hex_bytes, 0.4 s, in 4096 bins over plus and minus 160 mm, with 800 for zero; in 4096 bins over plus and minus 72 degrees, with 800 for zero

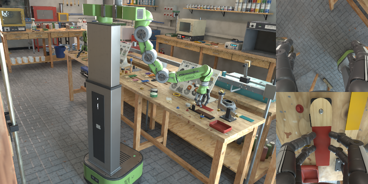R 502 684 1553, 2 100 -1, 82 -1 58, 27, tips 18 -20 146, 18 23 146, -18 23 146, -18 -23 146. L -506 546 2268, -17 95 26, 97 21 -11, 126, tips 18 74 147, 18 -74 147, -18 -74 147, -18 74 147. Base. Camera 1574, 2 37 93, 100 -5 0

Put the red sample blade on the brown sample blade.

8157FD9B9800800800E6C800800800800800800800800800800800800800800800800800800000800800800800800800800800800800800800800800800
